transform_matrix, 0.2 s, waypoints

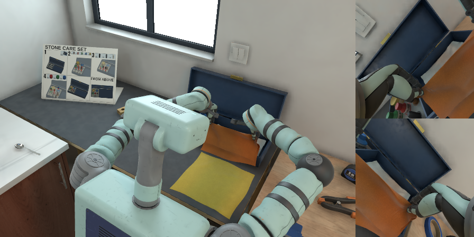R 667 -94 129, 10 0 -100, 100 1 10, 0, tips 13 33 105, 18 43 106, 4 40 105. L 665 106 129, 10 1 -100, -100 -1 -10, 0, tips 14 -30 105, 18 -41 105, 4 -38 104. Base. Camera -280 -297 849, 70 42 -57, 54 -84 3
right matrix: -0.014 0.995 0.096 0.667 1.000 0.015 -0.004 -0.094 -0.006 0.096 -0.995 0.129; gripper: 0.000; thumb: 0.013 0.033 0.105; index: 0.018 0.043 0.106; middle: 0.004 0.040 0.105
left matrix: 0.013 -0.995 0.099 0.665 -1.000 -0.012 0.009 0.106 -0.008 -0.099 -0.995 0.129; gripper: 0.000; thumb: 0.014 -0.030 0.105; index: 0.018 -0.041 0.105; middle: 0.004 -0.038 0.104
base: 0.000 0.000 0.000

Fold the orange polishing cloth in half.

right matrix: -0.014 0.992 0.122 0.686 1.000 0.014 -0.002 -0.094 -0.003 0.122 -0.993 0.114; thumb: 0.018 0.072 0.080; index: 0.015 0.017 0.090; middle: 0.004 0.027 0.097
left matrix: 0.013 -0.992 0.128 0.684 -1.000 -0.012 0.004 0.107 -0.002 -0.128 -0.992 0.114; thumb: 0.019 -0.069 0.081; index: 0.014 -0.015 0.089; middle: 0.004 -0.027 0.097
